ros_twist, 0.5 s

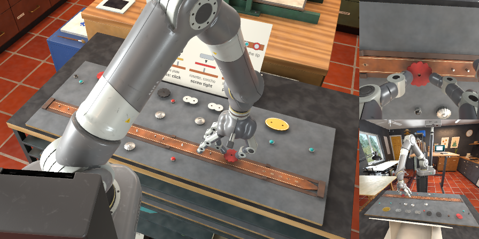R 379 -352 60, 0 0 -100, 31 95 0, 27, tips 0 -23 176, 30 98 175, 0 28 178, -30 98 175. Base. Camera -344 -231 958, 69 5 -73, 7 -100 1

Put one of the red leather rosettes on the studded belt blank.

twist: {linear: {x: -0.009, y: 0.001, z: -0.030}, angular: {x: 0.00, y: 0.00, z: 0.00}}
gripper: {position: 0.012}
thumb: {thumb_x: 0.000, thumb_y: 0.000, thumb_z: 0.000}
index: {index_x: 0.000, index_y: 0.000, index_z: 0.000}
middle: {middle_x: 0.000, middle_y: 0.000, middle_z: 0.000}
ring: {ring_x: 0.000, ring_y: 0.000, ring_z: 0.000}
cmd_vel: {linear: {x: 0.000, y: 0.000}, angular: {z: 0.000}}
